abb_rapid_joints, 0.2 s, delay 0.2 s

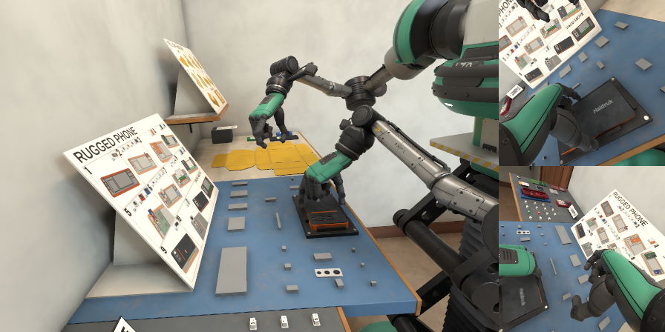R joints 22 57 -14 120 77 -74 -4, 431 -204 168, -11 12 -99, 74 67 0, 36, tips 15 12 112, 15 82 113, 6 43 74, -10 40 66, -22 39 59. L joints 24 1 -69 108 -15 -99 65, 329 -120 35, -2 -2 -100, -100 1 2, 61, tips 15 5 124, 15 -98 125, 7 -43 72, -10 -41 63, -21 -39 57. Torso joints 285. Base. Camera 485 481 349, 2 -95 -32, -100 1 -8
T_ROB_R: MoveAbsJ [22.2,56.9,-13.6,119.8,77.2,-74.3,-4.3], vmax, fine, tool0;
T_ROB_R: g_MoveTo 35.9;
T_ROB_R: Set_thumb [15.0,11.8,111.8];
T_ROB_R: Set_index [15.0,82.1,112.5];
T_ROB_R: Set_middle [6.1,43.3,74.1];
T_ROB_R: Set_ring [-9.7,40.1,65.8];
T_ROB_R: Set_little [-21.6,38.8,59.1];
T_ROB_L: MoveAbsJ [23.6,1.2,-68.5,107.7,-15.1,-99.0,65.2], vmax, fine, tool0;
T_ROB_L: g_MoveTo 60.5;
T_ROB_L: Set_thumb [15.1,4.7,124.4];
T_ROB_L: Set_index [14.7,-98.2,125.4];
T_ROB_L: Set_middle [6.5,-43.3,72.2];
T_ROB_L: Set_ring [-10.0,-40.9,63.2];
T_ROB_L: Set_little [-21.3,-39.2,57.3];
Set_torso [284.9];
Set_base [0.0,0.0,0.0];

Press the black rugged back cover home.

T_ROB_R: g_MoveTo 36.1;
T_ROB_R: Set_thumb [14.7,11.9,111.7];
T_ROB_R: Set_index [15.0,82.6,113.0];
T_ROB_R: Set_middle [6.1,43.4,73.7];
T_ROB_R: Set_ring [-9.7,40.2,66.0];
T_ROB_R: Set_little [-21.4,38.8,59.1];
T_ROB_L: MoveAbsJ [24.0,0.6,-68.1,108.7,-15.0,-100.5,64.4], vmax, fine, tool0;
T_ROB_L: g_MoveTo 60.3;
T_ROB_L: Set_thumb [15.2,4.7,124.4];
T_ROB_L: Set_index [14.8,-98.2,125.4];
T_ROB_L: Set_middle [6.5,-43.1,73.6];
T_ROB_L: Set_ring [-10.0,-41.0,65.1];
T_ROB_L: Set_little [-21.4,-39.3,58.9];
Set_base [-0.1,0.1,0.0];
